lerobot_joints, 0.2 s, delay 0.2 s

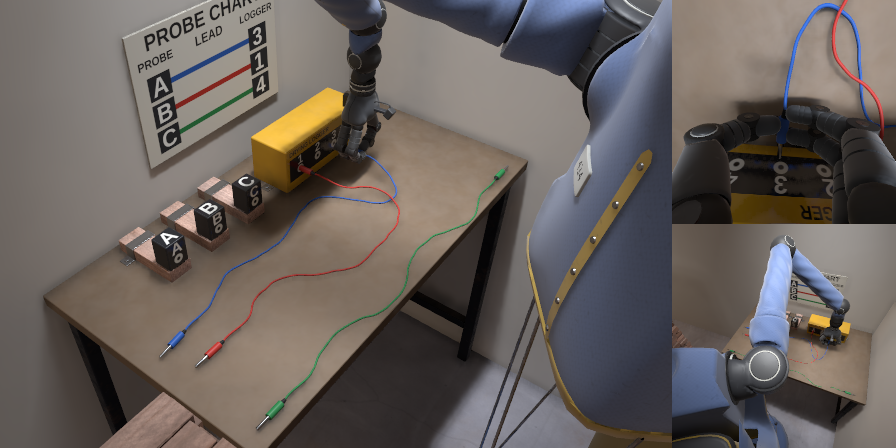R joints 105 14 123 115 51 -2 88, 443 -692 47, 0 1 -100, 52 85 1, 5, tips 0 -15 157, 15 11 159, -15 13 159. Torso joints 779. Base. Camera 445 631 979, 3 -75 -66, -100 -5 1
{"j1.pos": 104.6, "j2.pos": 13.9, "j3.pos": 123.4, "j4.pos": 114.7, "j5.pos": 51.1, "j6.pos": -1.6, "j7.pos": 87.6, "grip.pos": 3, "thumb_x.pos": 0.0, "thumb_y.pos": -15.1, "thumb_z.pos": 157.4, "index_x.pos": 15.2, "index_y.pos": 11.2, "index_z.pos": 159.3, "middle_x.pos": -15.2, "middle_y.pos": 13.1, "middle_z.pos": 159.5, "t1.pos": 778.9, "forward.pos": 0.0, "left.pos": 0.0, "turn_left.pos": 0.0}

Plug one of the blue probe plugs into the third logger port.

{"j1.pos": 104.2, "j2.pos": 13.8, "j3.pos": 123.8, "j4.pos": 114.6, "j5.pos": 51.0, "j6.pos": -1.9, "j7.pos": 87.7, "grip.pos": 0, "thumb_x.pos": 0.0, "thumb_y.pos": -3.0, "thumb_z.pos": 150.2, "index_x.pos": 15.2, "index_y.pos": 0.9, "index_z.pos": 153.7, "middle_x.pos": -15.2, "middle_y.pos": 1.8, "middle_z.pos": 153.6, "t1.pos": 778.9, "forward.pos": 0.0, "left.pos": 0.0, "turn_left.pos": 0.0}
